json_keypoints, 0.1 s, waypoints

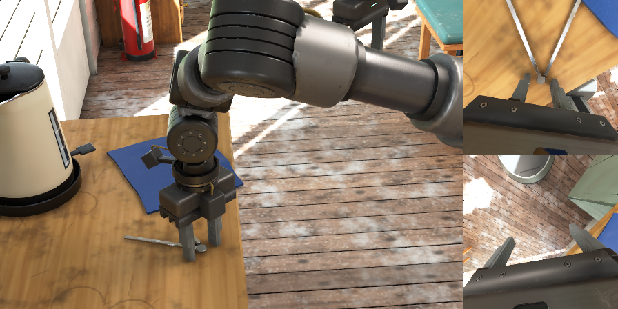R 455 40 163, 0 0 -100, 0 100 0, 110. L 442 475 12, 0 0 -100, -11 -99 0, 40. Camera -226 1103 764, 58 -61 -54, -74 -67 -4
{"right": {"points": [455.1, 40.3, 283.3, 455.1, -24.8, 163.3, 455.1, 105.2, 163.2]}, "left": {"points": [441.9, 475.3, 132.0, 438.4, 445.2, 12.1, 445.3, 505.2, 12.0]}}

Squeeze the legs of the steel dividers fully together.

{"right": {"points": [455.3, 40.1, 283.2, 455.2, -25.0, 163.2, 455.2, 105.0, 163.1]}, "left": {"points": [442.2, 475.3, 131.4, 439.0, 445.1, 11.5, 445.3, 505.0, 11.4]}}
